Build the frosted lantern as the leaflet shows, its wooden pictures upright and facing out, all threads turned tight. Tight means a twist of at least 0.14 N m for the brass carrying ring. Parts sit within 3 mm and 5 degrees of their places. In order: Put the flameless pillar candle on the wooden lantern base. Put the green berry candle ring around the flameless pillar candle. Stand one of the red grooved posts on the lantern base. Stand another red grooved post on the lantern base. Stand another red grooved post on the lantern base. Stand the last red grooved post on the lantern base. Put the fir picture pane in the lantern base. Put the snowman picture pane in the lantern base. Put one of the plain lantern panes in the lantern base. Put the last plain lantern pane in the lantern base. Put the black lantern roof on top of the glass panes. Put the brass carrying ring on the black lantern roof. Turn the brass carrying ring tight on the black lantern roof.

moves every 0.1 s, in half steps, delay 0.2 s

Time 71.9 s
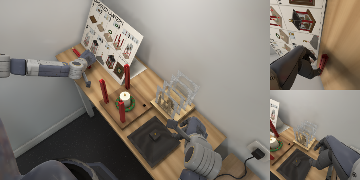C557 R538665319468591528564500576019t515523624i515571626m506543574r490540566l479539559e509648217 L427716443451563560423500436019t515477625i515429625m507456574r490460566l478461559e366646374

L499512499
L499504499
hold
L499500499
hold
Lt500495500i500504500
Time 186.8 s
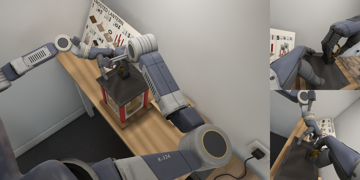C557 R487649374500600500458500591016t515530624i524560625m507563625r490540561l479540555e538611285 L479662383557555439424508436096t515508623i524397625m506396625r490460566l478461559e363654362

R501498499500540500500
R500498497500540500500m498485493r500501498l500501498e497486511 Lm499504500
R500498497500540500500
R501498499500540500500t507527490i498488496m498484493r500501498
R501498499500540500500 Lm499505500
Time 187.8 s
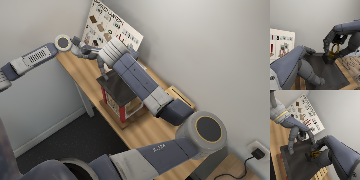C557 R487649375500600500529500596014t510531624i524559625m506563626r490542556l478542551e535608293 L480662383557555439423508436096t515507623i524397625m506396625r490460566l478461559e363654362

R500498497499540499500t514527489
R503498497499536499500
R503498497500528500500
R503498497500520500500t518528489m499484492 Lm498506501
hold
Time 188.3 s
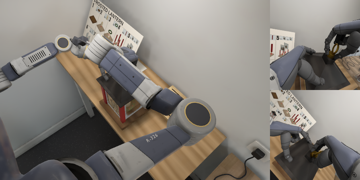C557 R487649375500600500557500582013t507532623i525557625m506563626r489543556l478542551e530607300 L480662383557555439423508436096t515507623i524397625m507395625r490460566l478461559e363655362

Rt521528489
hold
hold
Rt521528488i496490495
hold
Lm498506501
hold
hold
hold
Lm498507501
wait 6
Ri497488495m501483491
hold
Lm498507500
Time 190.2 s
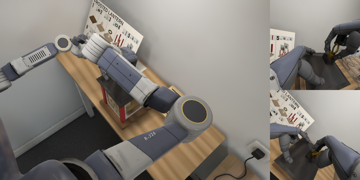C557 R487649375500600500560500580014t508531623i524558624m505563625r489543556l478542551e530607301 L480662383557555439423508436096t515507623i524397625m507396625r490460566l478461559e363655362

hold
Rm499481491
hold
hold
hold
Lm497507501
hold
hold
Lm498507501
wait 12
Lm499507501
hold
hold
R503496497t511515496i498494498m498490496
Rt500501500i500499500m500499500
R503494497t500498500i500502500m500501500
R503492497t501497500i500503500m501503500
R503490497t502497500i500504500m501504500
R500488497t503494500i500508500m500508500r500499502l500500501 Lm498506501
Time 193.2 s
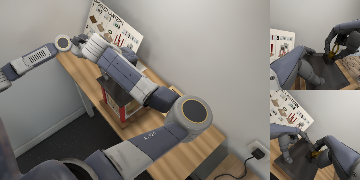C557 R487649375500600500561500579019t507528624i525560625m507565626r489543556l478542551e530606301 L480662383557555439424508436096t516508623i524397625m507397625r490460566l478461559e363655362

R499476496t505485500i500519500m500514500r501496503l500500503 L500498497
R499462496t505483500i499522500m499516499r500499505l500499504 L499494499m498505501
R499450496i499515501m499511500r500499504l501498506e503468503 L493484504
R501446493r500500507 L482474513m499503500
R511452477503500503500t501498500r500499505l501499502 L462468530t500500501m501500500e484480507
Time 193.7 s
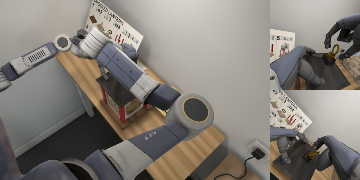C557 R488641374500600500561500579057t514511624i524583625m507583625r490541560l478541555e530602302 L479661384557555439424508436093t514507623i524397625m505400626r490460566l478461559e362654363

R522464458507500507500r500500504l501500502 L444470548t502503501m502496499e479474504
R537484432511500511500 L428474564t502504501m502495500e475476506
R549500411514500514500r500500501 L420476570m501496499e476478510
R559508398517500514500l500499501 L422476567e479476513
R560512394517500514500 L435480557e484478516
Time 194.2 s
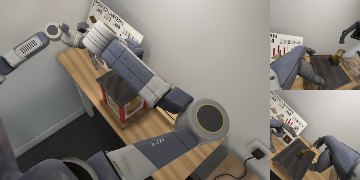C557 R493633364494600507561498579060t515509624i524584626m506584626r490540566l479540559e539603285 L465654397557555439424508436096t514510624i524397625m506397626r490460566l478461559e356649364

R555512402516500513500 L455486540e492482514
R546510416514500511500 L472492523
R534508441509500508500 L484496510
R520506463504500504500
R508502483
